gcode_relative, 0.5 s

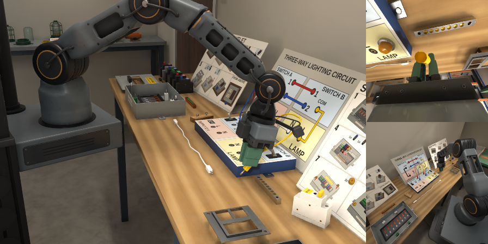R 366 -425 73, -20 8 -98, -35 -94 0, 11. Base. Camera -266 -1045 492, 54 77 -35, 82 -57 1

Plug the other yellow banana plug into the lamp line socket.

G91 G1 X20.5 Y42.2 Z18.1 A-6.0 B-14.0 C-26.6 S0.0
